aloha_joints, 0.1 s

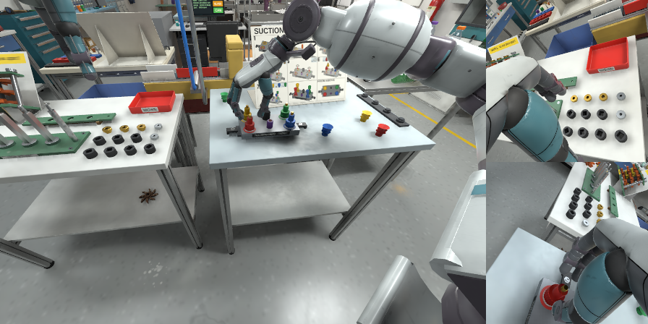R joints 117 84 -70 116 107 -66 -23, 622 -385 94, 0 -1 -100, 60 80 -1, 41, tips 22 27 153, 33 89 154, 9 89 154. L joints 138 24 -74 99 68 -98 70, 768 -45 266, 0 0 -100, -100 0 0, 119, tips 22 14 152, 30 -130 154, 6 -130 154. Torso joints 288. Base. Camera 239 -51 379, 55 -44 -71, -62 -78 0
[2.405, 0.424, -1.290, 1.725, 1.190, -1.713, 1.218, 1.00, 0.022, 0.014, 0.152, 0.030, -0.130, 0.154, 0.006, -0.130, 0.154, 2.035, 1.469, -1.216, 2.016, 1.873, -1.158, -0.407, 0.35, 0.022, 0.027, 0.153, 0.033, 0.089, 0.154, 0.009, 0.089, 0.154, 0.288, 0.000, 0.000, 0.000]

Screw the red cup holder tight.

[2.404, 0.423, -1.291, 1.724, 1.190, -1.713, 1.217, 1.00, 0.022, 0.014, 0.152, 0.030, -0.130, 0.154, 0.006, -0.130, 0.154, 2.010, 1.371, -1.183, 1.871, 2.079, -1.365, -0.874, 0.35, 0.022, 0.027, 0.153, 0.033, 0.089, 0.154, 0.009, 0.088, 0.154, 0.288, 0.000, 0.000, 0.000]
